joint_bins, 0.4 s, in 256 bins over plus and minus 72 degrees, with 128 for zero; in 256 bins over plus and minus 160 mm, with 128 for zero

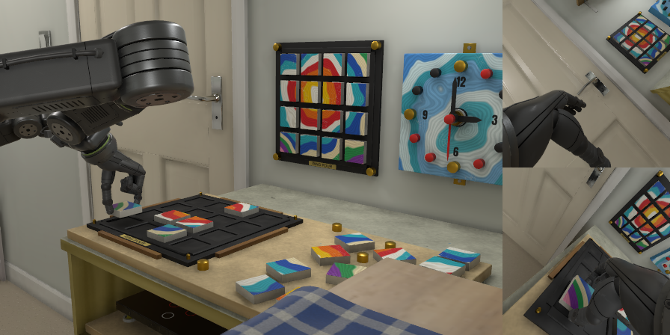R joints 102 34 -113 139 47 -75 100, 393 -48 62, 0 0 -100, 97 25 0, 31, tips 13 9 105, 13 66 105, 5 38 53, -8 36 47, -18 35 43. L joints -21 53 22 129 22 -33 37, 500 380 130, 71 0 -71, -71 0 -71, 81, tips 13 10 103, 18 -89 104, 3 -90 105, -11 -90 102, -24 -88 86. Torso joints 623. Base. Camera 68 -1014 344, 52 83 -21, 84 -54 -1

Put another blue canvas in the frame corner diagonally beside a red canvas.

128 127 122 127 123 131 130 48 128 128 128 128 128 128 128 128 128 128 128 128 128 128 128 128 128 128 128 128 128 128 255 128 128 128 128 128 128 128 128 128 128 128 128 128 128 128 128 128 128 128
